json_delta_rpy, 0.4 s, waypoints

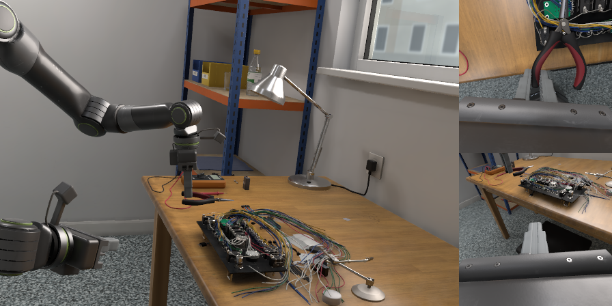R 581 95 127, 7 95 -29, 100 -7 0, 0. L 499 510 110, 9 5 -99, 52 -86 0, 13. Camera 1090 -544 488, -41 89 -21, 90 43 10

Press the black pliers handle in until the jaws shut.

{"right": {"position": {"x": 0.6, "y": -0.1, "z": -0.5}}, "left": {"position": {"x": -38.4, "y": 73.6, "z": -25.8}, "rotation": {"roll": -0.3, "pitch": 0.1, "yaw": 12.4}, "grip": 0.00}}
